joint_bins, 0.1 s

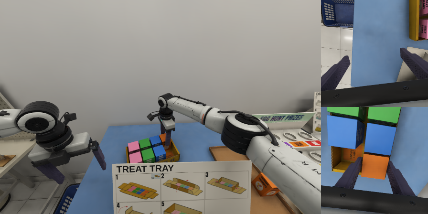R joints 83 -2 -92 40 87 -83 -68, 590 -27 877, 0 -1 -100, 94 34 -1, 61. L joints 110 68 -111 126 95 -84 76, 362 286 962, 0 0 -100, 34 -94 0, 128. Torso joints 389. Base. Camera 159 0 1378, 84 0 -54, 0 -100 0

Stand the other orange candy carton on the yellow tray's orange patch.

134 130 131 133 129 122 130 121 128 128 128 128 128 128 128 254 128 128 128 128
